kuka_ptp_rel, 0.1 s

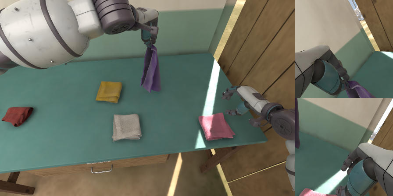R joints -3 35 23 135 37 -56 20, 526 -404 927, 35 15 -92, 93 -11 34, 45, tips 21 25 153, 30 91 154, 6 91 154. L joints 99 35 -74 118 39 -68 57, 710 -73 1145, 30 -16 -94, -83 45 -34, 0, tips 19 -46 154, 30 -65 155, 6 -62 154. Torso joints 492. Base. Head -6 52. Camera 183 -8 1451, 62 -6 -78, -10 -99 0

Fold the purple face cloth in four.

R: PTP_REL {A1 1.84, A2 -1.01, A3 -0.94, A4 -0.17, A5 -0.10, A6 -0.86, A7 2.00}
R: GRIP(45.1)
L: PTP_REL {A1 -0.08, A2 -0.29, A3 -0.02, A4 0.21, A5 -1.21, A6 -1.06, A7 1.03}
